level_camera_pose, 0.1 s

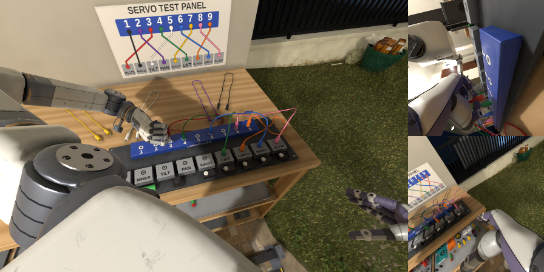R 351 421 120, -76 53 37, 51 15 85, 96, tips 15 -12 123, 21 106 124, 4 106 125, -13 107 122, -28 104 102. L -115 459 391, 88 42 20, -25 5 97, 2, tips 17 -34 106, 19 -57 108, 7 -45 62, -10 -43 56, -22 -42 50. Base. Head 40 50. Camera 527, 0 77 64, 100 0 0
R588605280424553537551515585096t500500500i500500500m500500500r500500500l500500500 L471615348588542520475505597002t500500500i500500500m500500500r500500500l500500500 B500500500 E500500

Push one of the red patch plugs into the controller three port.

L471615348588542521475505597000t501493497i501507497l501500500 E499500
